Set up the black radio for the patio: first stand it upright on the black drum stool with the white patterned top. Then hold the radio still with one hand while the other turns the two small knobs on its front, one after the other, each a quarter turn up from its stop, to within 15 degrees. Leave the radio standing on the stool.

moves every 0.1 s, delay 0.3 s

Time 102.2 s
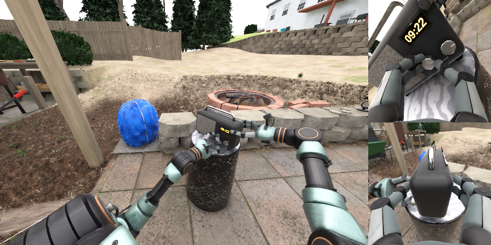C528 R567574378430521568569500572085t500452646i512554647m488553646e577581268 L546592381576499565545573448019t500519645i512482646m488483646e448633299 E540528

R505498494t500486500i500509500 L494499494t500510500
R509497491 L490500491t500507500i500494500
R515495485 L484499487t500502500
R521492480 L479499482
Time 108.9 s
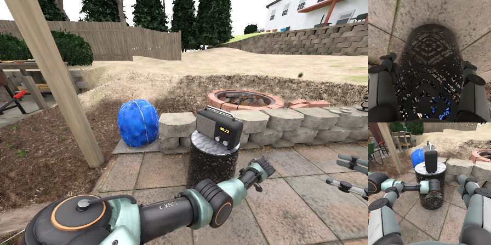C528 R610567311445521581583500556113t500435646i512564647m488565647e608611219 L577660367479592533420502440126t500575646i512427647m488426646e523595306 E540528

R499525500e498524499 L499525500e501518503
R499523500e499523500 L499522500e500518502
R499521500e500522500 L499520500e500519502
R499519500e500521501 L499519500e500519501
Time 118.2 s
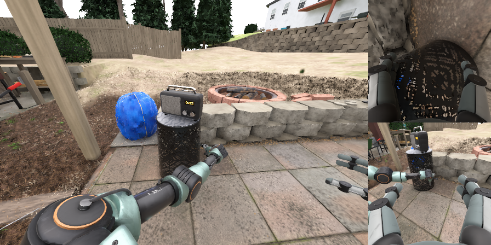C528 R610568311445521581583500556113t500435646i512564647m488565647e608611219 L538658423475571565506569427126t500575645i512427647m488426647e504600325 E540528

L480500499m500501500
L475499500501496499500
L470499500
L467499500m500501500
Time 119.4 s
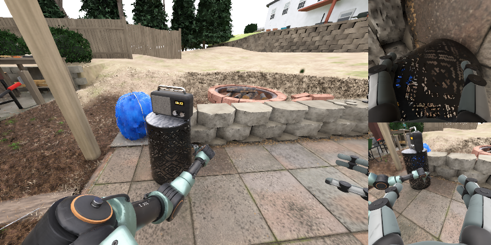C528 R609568311445521581583500556113t500435646i512564647m488565647e608611219 L520658422477572566501568427126t500575645i512427647m488425646e488617319 E540528

L469499499
L471500499
L474500499
L477499499m500504502
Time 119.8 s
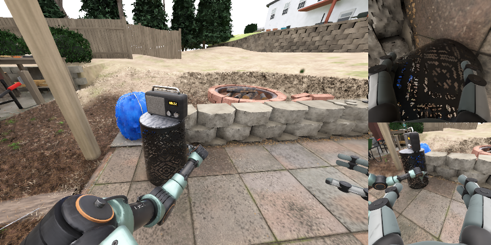C528 R610568311445521581583500556113t500435646i512564647m488565647e608611219 L510658421477571566501568427126t500575645i512427647m488425646e480621318 E540528

L478499499
L480500499
L483500499m500504502
L489500500
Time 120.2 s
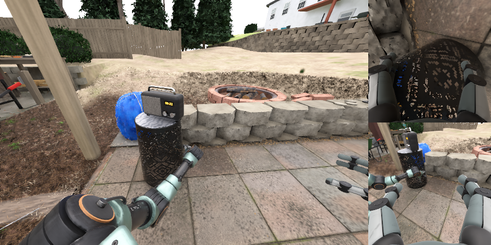C528 R610568311445521581583500556113t500435646i512564647m488565647e608611219 L504658421477571566501568427126t500575645i512426647m488425646e473623317 E540528

L495500501
Lm500505502
L496500500
hold
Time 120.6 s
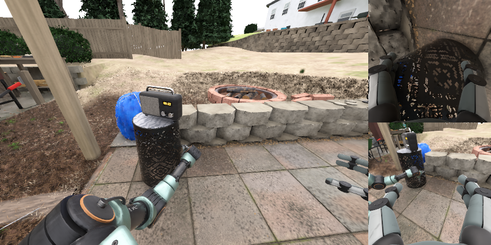C528 R610568311445521581583500556113t500435646i512564647m488565647e608611219 L502658421476571566502568427126t500575645i512426647m488425647e471624317 E540528

hold
hold
L499500499m500503501
hold
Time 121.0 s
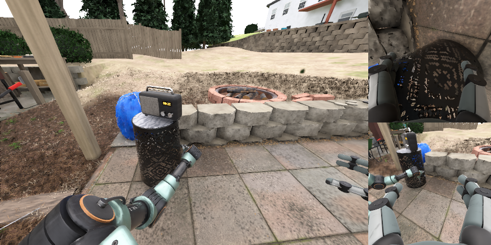C528 R610568311445521581583500556113t500435646i512564647m488565647e608611219 L501658421475571566504569427126t500575645i512426647m488426647e471624317 E540528

hold
R499499500 L498500500
hold
L501500500t500491500i500508500m500508500
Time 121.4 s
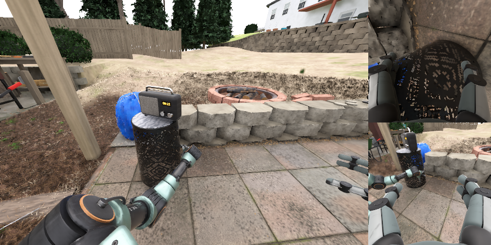C528 R610568311445521581583500556113t500435646i512564647m488565647e608611219 L501658421475571566505569428126t500575645i512426647m488427647e471624317 E540528

L506499500t500488500i500512500m500511500
L512497501t500488500i500511500m500510499
L517494502t500491499i500510499m500509499
L518492502t500493500i500511500m500510500
L515490501t500494500i500511500m500511500
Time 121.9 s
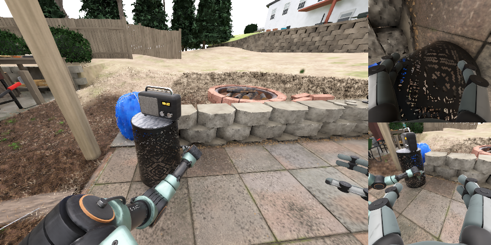C528 R610568311445521581583500556113t500435646i512564647m488565647e608611219 L502658421475571565506568427112t500566646i512436647m488436648e472624317 E540528

L510491501t500494500i500505500m500510500
L505494501t500493500i500504500m500504500
L501497500t500493500i500504500m500504500
Lt500501500m500503500
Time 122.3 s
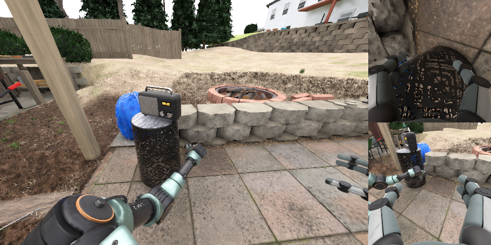C528 R610568311445521581583500556113t500435646i512564647m488565647e608611219 L509655422475571565506569427092t500557646i512448647m488447647e478621318 E540528

Lt500490501i500513500m500512500
Lt500498500i500501500m500501500
R500497499 L499497500t500492500i500506500m500505500
R500493499e500494500 L499493500t500501499i500495500m500495500e501494500
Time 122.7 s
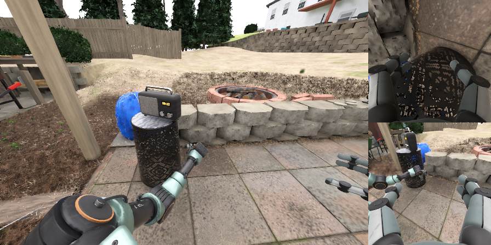C528 R610568311445521581583500556113t500435646i512564647m488565647e608611219 L510654422475571565506569427083t500552646i512452647m488452647e479621319 E540528

R500488499e500489500 L500489500e501489500
R499484500e499485500 L500484500i500496500e501484500
R500482500e499482501 L500481499e501481500
R500477500e500478501 L500477500t500501500e501478500
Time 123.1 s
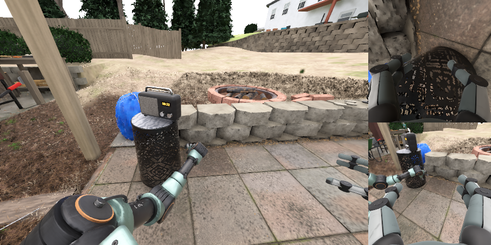C528 R610567311445521581583500556113t500435646i512564647m488565647e608612219 L509654422475571565506569427074t500546646i512455647m488456647e479622319 E540528

R500474499e501477501 L500475500e501478501
R499472499e501476503 L500472500e501477501
R499473499e501477502 L499473499e501478501
R500477500e500478501 L499476500e501478501
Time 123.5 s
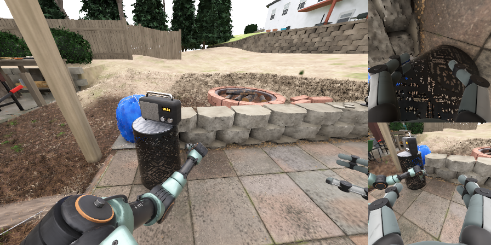C528 R610567311445521581583500556113t500435646i512564647m488565647e608612219 L510654422475571565506569427078t500548645i512453647m488453647e479622319 E540528

R500478500e499479501 L500478500e501478500
R499480500e499480500 L500479500e501478500
R499478499e499479500 L500478499e501478500
R500477499e500478500 L500477499e501478500
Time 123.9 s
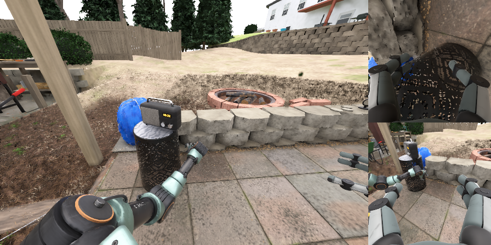C528 R610565311445521581583500556113t500435646i512564647m488565647e608611220 L510652422475571565506569427079t500549645i512453647m488453647e479622319 E540528

R500478499e500479500 L500478500e501478500
R500477500e500478501 L500477500e501478501
R499478500e499479501 L499478500e501478501
R499476499e500478501 L499476500e501477500
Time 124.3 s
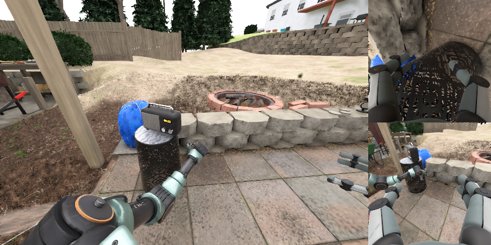C528 R610566311445521581583500556113t500435646i512564647m488565647e608611219 L510652422475571565506569427079t500549645i512453647m488453647e479622319 E540528

R499478499e499479500 L499478499e501477500
R500477499e500478500 L500477499e501477500
R500476500e500478501 L500476499e501477500
R500477500e500478501 L500477500e502477501
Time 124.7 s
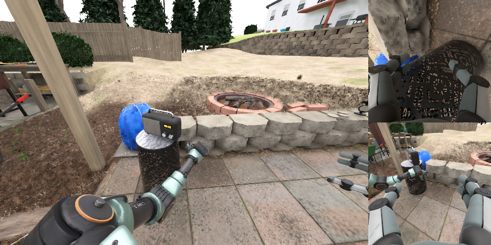C528 R610566311445521581583500556113t500435646i512564647m488565647e608611220 L510652422475571565506569427079t500549645i512453647m488453647e479622319 E540528

R499478499e499479501 L500478500e501477501
R499478499e500478500 L500477500e501477501
R500477499e500478501 L500476499e501477501
R500477499e500478501 L499477499e501477500
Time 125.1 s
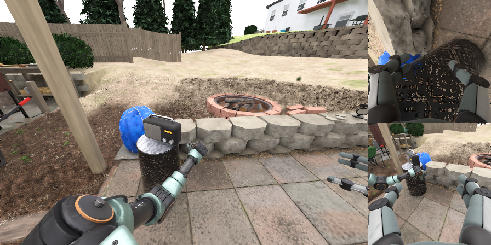C528 R610566311445521581583500556113t500435646i512564647m488565647e608611220 L510653422475571565506569427079t500549645i512453647m488453647e479622319 E540528

R500476499e500477501 L499477500e501477501
R499478500e499479501 L499478500e501477501
R499476500e500478501 L500476500e502477501
R499478499e500479501 L500478499e501478500
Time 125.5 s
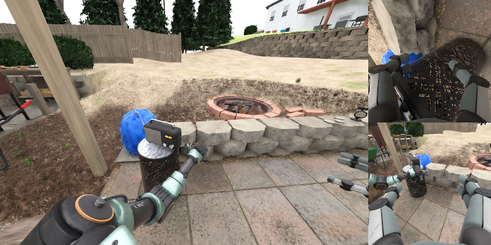C528 R610566311445521581583500556113t500435646i512564647m488565647e608611219 L510653422475571565506569427079t500549645i512453647m488453647e479622319 E540528

R500478499e500479500 L500478499e501478500
R500478499e500478501 L500477499e501477500
R499478499e499478500 L500478500e501477501
R499481499e498480499 L499481500e501478500
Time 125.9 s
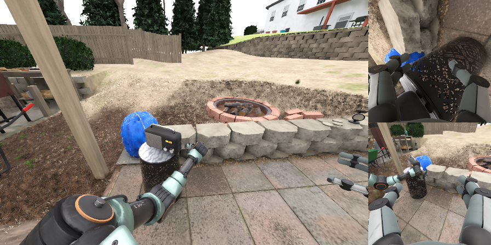C528 R610566311445521581583500556113t500435646i512564647m488565647e608611219 L510653422475571565506569427079t500549645i512453647m488453647e479622319 E540528

R500486500e498484499 L499485500e501481500
R500490500e499489500 L499490499e501487500
R499494499 L500494499
R499497499
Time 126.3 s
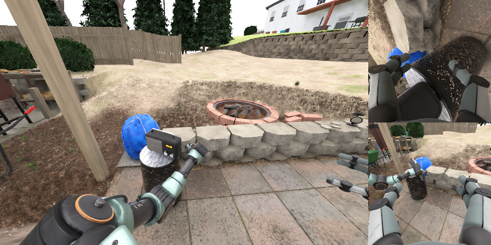C528 R610567311445521581583500556113t500435646i512564647m488565647e608612219 L510654422475571565506569428079t500549645i512453647m488453647e479622319 E540528

hold
hold
L499496500t500499500
L500488499498503499500t500491500i500509500m500508500
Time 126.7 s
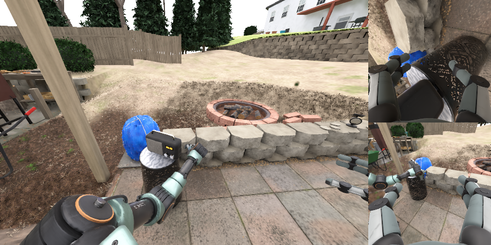C528 R610568311445521581583500556113t500435646i512564647m488565647e608611218 L510654422475571565506569427079t500549645i512453647m488453647e479621318 E540528

L500477498496506499500t500488500i500512500m500511500
L500464495495508498500m500511500
L500455491495509497500t500489500i500512500m500512500
L494449486495510497500t500489500i500512500m500512500
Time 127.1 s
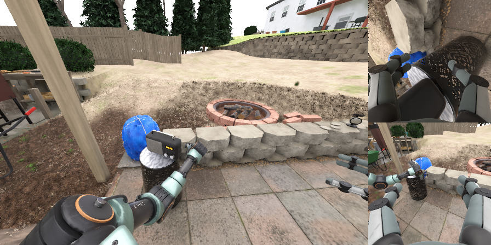C528 R610568311445521581583500556113t500435646i512564647m488565647e608611218 L510652422477573565505567426072t500545646i512456647m488456647e478621319 E540528

L488449482494510497500t500488500i500512500m500512500
L480449480494510498500t500496499i500504499m500504499
L475452481494509498500t500486496i500511497m500511497
L469455485493510498500t500496499i500503499m500504499
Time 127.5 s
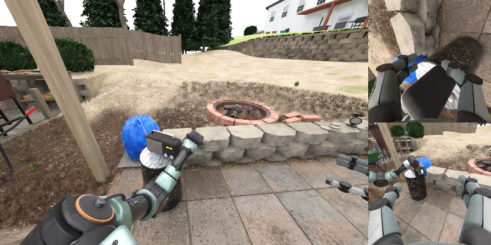C528 R610567311445521581583500556113t500435646i512564647m488565647e608611219 L509633417489578562497562421044t500531646i512470647m488469647e473620322 E540528

L464458490492511499500t500486496i500511497m500511497
L458460497491512499500t500503502i500499501m500499501
L455464503491512499500t500495499i500504499m500504499
L452468510491513499500t500507503i500495502m500496502
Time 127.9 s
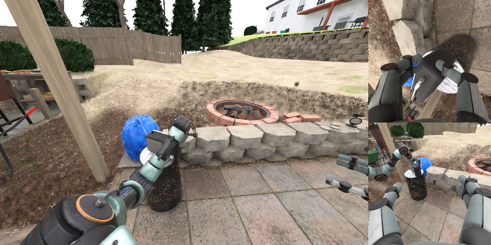C528 R610567311445521581583500556113t500435646i512564647m488565647e608611219 L498614410499583555486555418026t500521644i512478645m488478645e457614329 E540528

L453472514492513499500
L455475516493511499500
L462479516494510499500
L471484512495507499500
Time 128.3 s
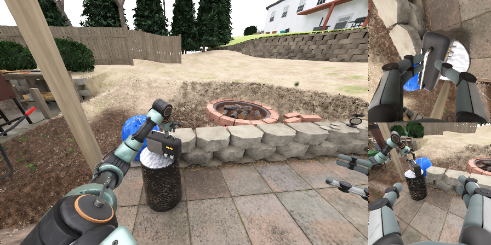C528 R610567311445521581583500556113t500435646i512564647m488565647e608611219 L480601412509589544471544415023t500520644i512480645m488480646e433596337 E540528

L480489508497505499500
L489493504
hold
hold
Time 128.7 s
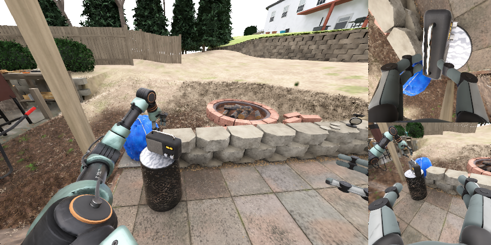C528 R610567311445521581583500556113t500435646i512564647m488565647e608611219 L466593418516593535461538416030t500524646i512477646m488478647e425583339 E540528

hold
L500499498500500500500
L500500499
L500507502
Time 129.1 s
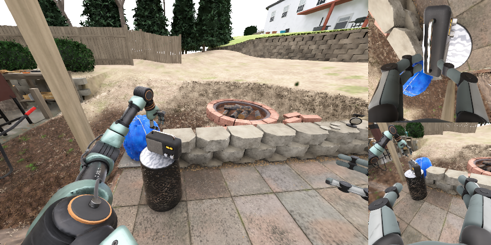C528 R610567311445521581583500556113t500435646i512564647m488565647e608611219 L464592419516593534460538417030t500524646i512477646m488478647e425582339 E540528

L501517506500499500500
L502527509
L503531511500499500500
L504531510
L504526508
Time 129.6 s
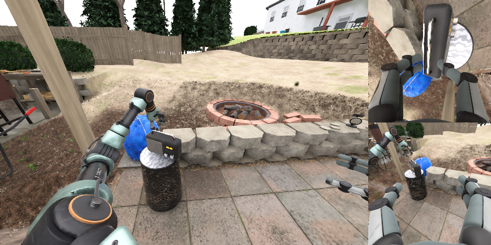C528 R610567311445521581583500556113t500435646i512564647m488565647e608611219 L464596420516593534460538416030t500524646i512477646m488478647e425583339 E540528

L503519506
L502512504
L501506501
hold
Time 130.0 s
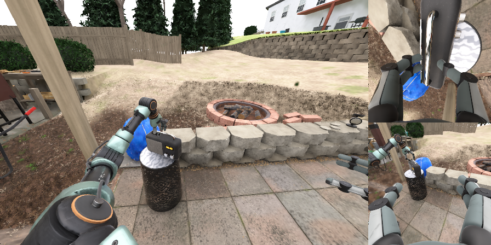C528 R610567311445521581583500556113t500435646i512564647m488565647e608611219 L465607424516593534461537416030t500524646i512477646m488477647e428588338 E540528

L500498499
hold
Lt500495500i500504500m500504500
L500497499i500505500m500505500
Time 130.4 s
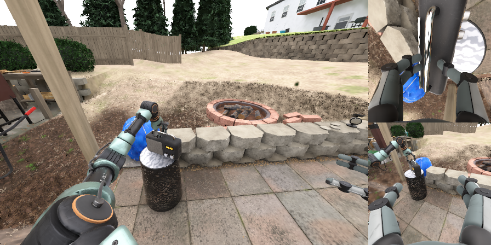C528 R610567311445521581583500556113t500435646i512564647m488565647e608611219 L466613426516593534461537416030t500524646i512477646m488477647e429590338 E540528

Lt500495500
Lt500495500i500505500m500505500
Lt500495500i500505500m500505500
Lt500495500i500505500m500505500
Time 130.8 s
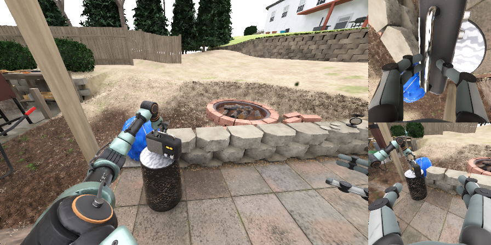C528 R610567311445521581583500556113t500435646i512564647m488565647e608611219 L466612426516593534461537416024t500521646i512479647m488480647e430590338 E540528

Lt500495500i500505500m500505500
Lt500495500i500505500m500501500
L499498498t500495500i500500499m500499500
Lt500495500i500499500
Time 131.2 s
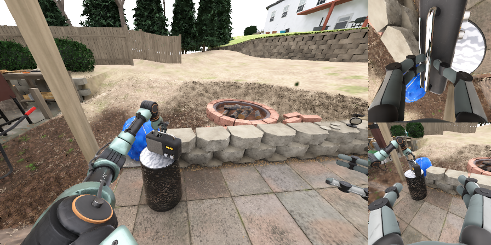C528 R610567311445521581583500556113t500435646i512564647m488565647e608611219 L466612426516593534461537416014t500515646i512484647m488485647e430590338 E540528

Lt500495500
Lt500493497i500508498m500508498
L500498499t500487493i500515495m500515495
Lt500481489i500520492m500520492
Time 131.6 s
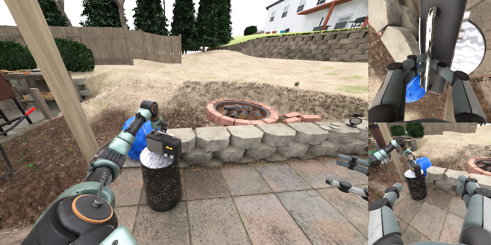C528 R610567311445521581583500556113t500435646i512564647m488565647e608611218 L466612426516593534461537416009t500510646i512485647m488484647e429590338 E540528

Lt500482489
L500495499t500481489
L500492499i500517493
L500489498
L500486498
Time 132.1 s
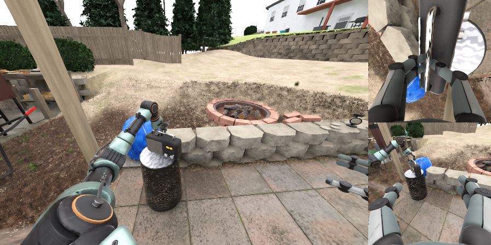C528 R610567311445521581583500556113t500435646i512564647m488565647e608611218 L466612426516593534461537416003t500508645i512488646m488487646e429590338 E540528

L500484498
L500486498
L499487497
hold
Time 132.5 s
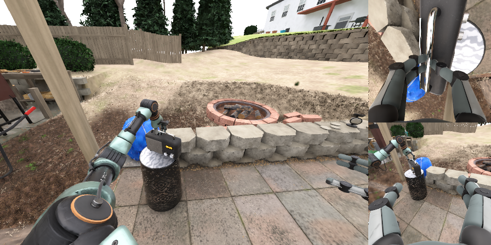C528 R610567310445521581583500556113t500435646i512564647m488565647e608611218 L466610425516593534461537416003t500509645i512488647m488488646e430589338 E540528

hold
L500495498
hold
L498495498m500515494
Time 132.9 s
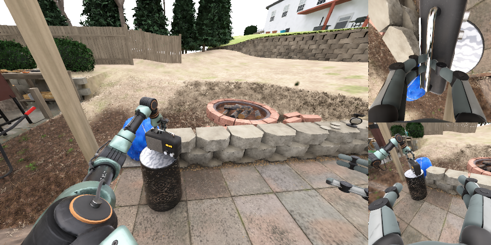C528 R610567310445521581583500556113t500435646i512564647m488565647e608611218 L466608425516593534461537416003t500509645i512489647m488488646e430588339 E540528

L496494498
L491494497
L487494497
L483495497
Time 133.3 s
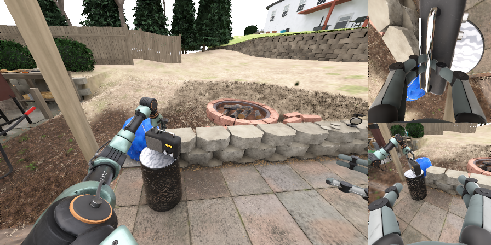C528 R610567310445521581583500556113t500435646i512564647m488565647e608611218 L466608425516593534461537416003t500509645i512488647m488488646e430588339 E540528

L481495497
L481495497
L483495498
L487498497
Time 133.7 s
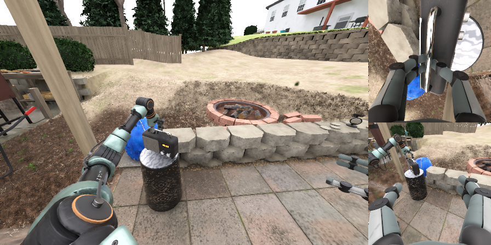C528 R610567310445521581583500556113t500435646i512564647m488565647e608611218 L460608425516593534461537416003t500509645i512488647m488488647e426586338 E540528

L491501497
L494502497
L497502498
L499502498
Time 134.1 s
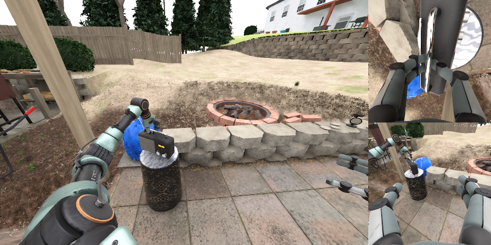C528 R610567310445521581583500556113t500435646i512564647m488565647e608611218 L454609425516593534461537416003t500509645i512489647m488488647e420583335 E540528

L500502498
L500500497
L500499497
L500499497
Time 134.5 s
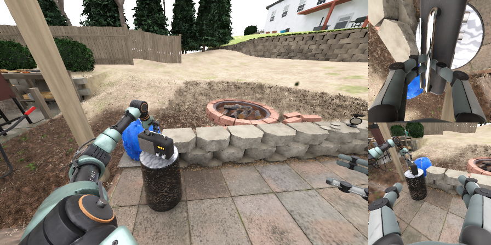C528 R610567310445521581583500556113t500435646i512564647m488565647e608611218 L453612425516593534461537416003t500509645i512489647m488488647e418582334 E540528

hold
hold
hold
L501501499t500485493i500513495m500511496
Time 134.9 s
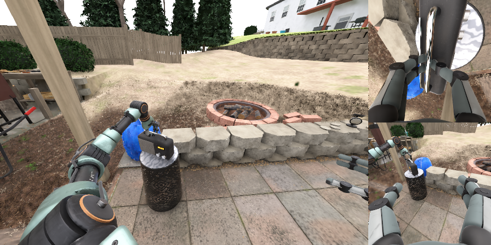C528 R610567310445521581583500556113t500435646i512564647m488565647e608611218 L453612425516593534461538416002t500508645i512489646m488488647e417582334 E540528

L501500500t500495498i500504498m500504498
L501498501t500503501i500498501m500498501
Lt500506501i500495501m500495501
L500495499t500506501i500494501m500494501
Lt500506500i500494500m500494500
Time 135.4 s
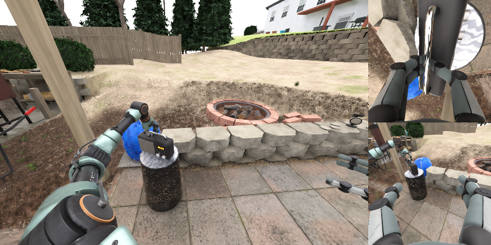C528 R610567310445521581583500556113t500435646i512564647m488565647e608611218 L453614426516593534461537416000t500504643i512491646m488491646e418583334 E540528

L499495498t500514501i500487499m500487499
L499493496t500521501i500478498m500478498
L499485494500499501500t500527501i500472499m500472499
L501478493t500529500i500473500m500473500
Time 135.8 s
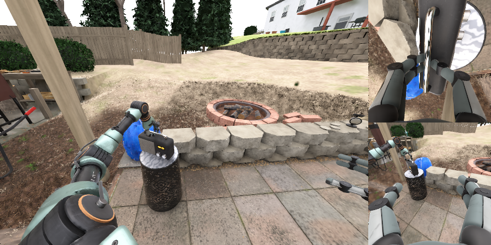C528 R610567311445521581583500556113t500435646i512564647m488565647e608611218 L453613426516593534461538416010t500511645i512484647m488484647e419583335 E540528

L508468497502496502500t500529499i500474500m500474500
L517466502503493503500t500529499i500477500m500477500
L529474510504491504500t500529500i500475500m500475500
L538486517504489505500t500521500
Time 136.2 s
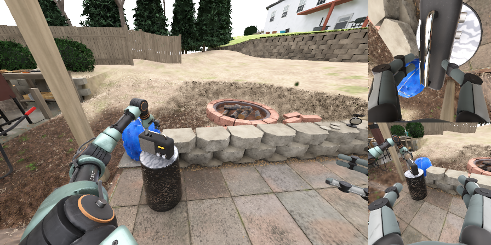C528 R610567311445521581583500556113t500435646i512564647m488565647e608611219 L453608425515593534461537416062t500538646i512458646m488458647e418582335 E540528

L545498521505488506500t500510500
L549507521505488506500t500503500i500497500
L549517518505489506500
L547525515505490506500
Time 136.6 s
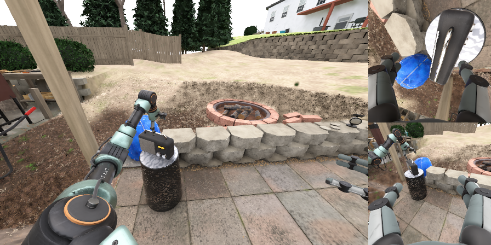C528 R610567311445521581583500556113t500435646i512564647m488565647e608611219 L463597429506592540470539413126t500573646i512429647m488429647e436586343 E540528

L544532511505492505500
L541537506504494504500
L537542501503495503500
L535561498502495503500t500500499
